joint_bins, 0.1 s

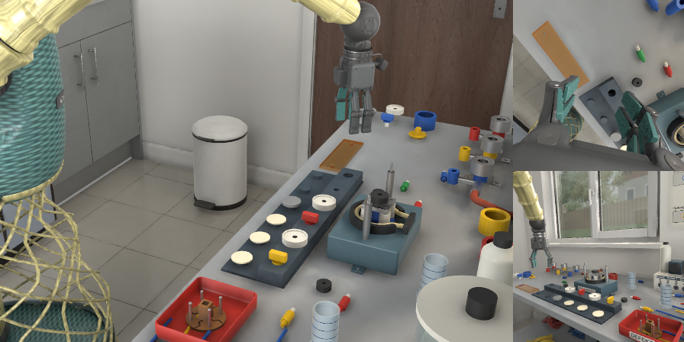R joints 130 -6 18 75 -13 -57 7, 878 -1 146, 1 0 -100, 28 -96 1, 74. Torso joints 554. Camera 680 -1482 747, -1 90 -45, 100 2 1

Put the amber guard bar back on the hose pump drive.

125 126 132 126 125 128 119 168 128
